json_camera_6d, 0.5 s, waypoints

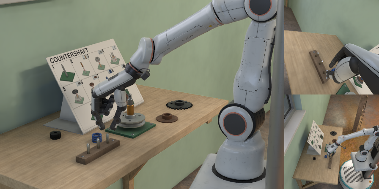R -117 103 1570, -5 95 29, -100 -4 -2, 4, tips 21 48 177, 22 85 178, 9 62 106, -14 57 94, -30 56 85. Base. Camera 652, -2 -95 -30
{"arm": {"position": [-0.117, 0.103, 1.570], "rotation": [0.003, 0.294, -0.956, -0.999, -0.042, -0.016], "gripper": 0.004, "thumb": [0.021, 0.048, 0.177], "index": [0.022, 0.085, 0.178], "middle": [0.009, 0.062, 0.106], "ring": [-0.014, 0.057, 0.094], "little": [-0.030, 0.056, 0.085]}, "base": [0.000, 0.000, 0.000]}

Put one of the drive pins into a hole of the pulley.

{"arm": {"position": [-0.118, 0.116, 1.574], "rotation": [0.004, 0.295, -0.955, -0.999, -0.041, -0.017], "gripper": 0.005, "thumb": [0.021, 0.048, 0.177], "index": [0.022, 0.086, 0.178], "middle": [0.009, 0.062, 0.106], "ring": [-0.014, 0.057, 0.094], "little": [-0.030, 0.056, 0.085]}, "base": [0.000, 0.000, 0.000]}
